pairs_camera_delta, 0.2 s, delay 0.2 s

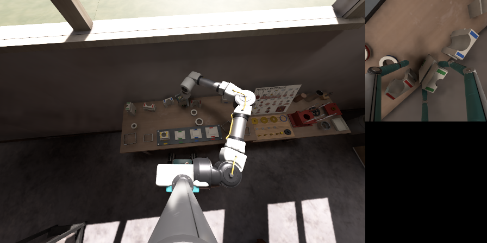R 10 -187 1089, -7 18 98, -38 -92 14, 91, tips 0 -61 200, 43 20 201, -43 20 201. Base. Camera 1058, 0 -36 -93

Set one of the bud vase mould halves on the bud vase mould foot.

position x=+0 y=-2 z=-21 rotation rx=-0.1 ry=+0.1 rz=+0.2 grip=-15 thumb thumb_x=+0 thumb_y=+0 thumb_z=+0 index index_x=-19 index_y=-4 index_z=-2 middle middle_x=+21 middle_y=-4 middle_z=-2 | base forward=+0 left=+0 turn_left=+0.0
